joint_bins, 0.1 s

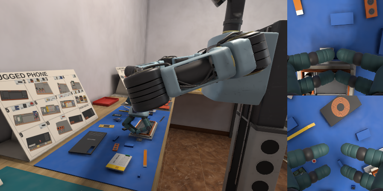R joints 81 35 -94 95 -99 96 89, 451 -170 55, -12 -23 -97, -88 47 0, 14, tips 19 -15 109, 19 15 109, -19 15 109, -19 -15 109. L joints 67 28 -90 108 -115 102 80, 384 105 19, 1 27 -96, 100 -1 0, 2, tips 19 10 107, 19 -8 107, -19 -8 107, -19 7 107. Torso joints 655. Base. Camera 238 708 326, 20 -96 -21, -97 -21 6

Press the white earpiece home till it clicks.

128 128 128 128 128 128 128 33 128 128 128 128 128 128 128 128 128 128 128 128 128 127 128 127 128 128 128 11 128 128 128 128 128 128 128 128 128 128 128 128 128 128 128 128
